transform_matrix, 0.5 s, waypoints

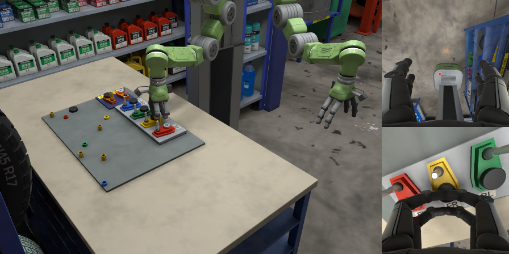R 197 -482 43, 0 -3 -100, -98 19 -1, 0, tips 18 -7 124, 18 5 124, -18 5 128, -18 -6 128. L 600 60 76, 0 0 -100, 0 -100 0, 126, tips 18 74 147, 18 -74 147, -18 -74 147, -18 74 147. Base. Camera 1335 -1005 826, -72 42 -55, 51 86 -1
right matrix: -0.186 -0.983 0.000 0.197 -0.982 0.186 -0.035 -0.482 0.034 -0.007 -0.999 0.043; gripper: 0.000; thumb: 0.018 -0.007 0.124; index: 0.018 0.005 0.124; middle: -0.018 0.005 0.128; ring: -0.018 -0.006 0.128
left matrix: 1.000 0.000 -0.001 0.600 0.000 -1.000 -0.002 0.060 -0.001 0.002 -1.000 0.076; gripper: 0.126; thumb: 0.018 0.074 0.147; index: 0.018 -0.074 0.147; middle: -0.018 -0.074 0.147; ring: -0.018 0.074 0.147
base: 0.000 0.000 0.000

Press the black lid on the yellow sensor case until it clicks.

right matrix: -0.236 -0.972 0.006 0.194 -0.972 0.236 0.002 -0.484 -0.003 -0.005 -1.000 0.055; thumb: 0.018 -0.014 0.130; index: 0.018 0.008 0.127; middle: -0.018 0.008 0.127; ring: -0.018 -0.009 0.127
left matrix: 1.000 0.000 -0.001 0.601 0.000 -1.000 0.000 0.057 -0.001 0.000 -1.000 0.076
